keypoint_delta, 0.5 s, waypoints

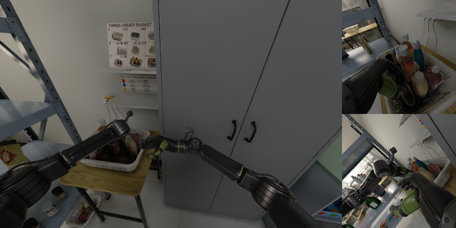R -111 390 361, -83 8 -55, -55 -3 83, 63, tips 15 8 124, 21 85 125, 4 86 125, -12 86 122, -28 88 109. L -300 472 512, 8 92 38, 96 3 -27, 25, tips 16 -26 124, 24 -65 125, 6 -65 125, -10 -43 56, -22 -41 51. Base. Head -7 30. Camera 1437, 0 50 87, 100 0 0

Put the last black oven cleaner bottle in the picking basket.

R500500500502500497497500504i501501500m500500500r500500500l500500500 L501502500522501494476500507t499510500i500486500m500487500r500502504l501502507 B500500500
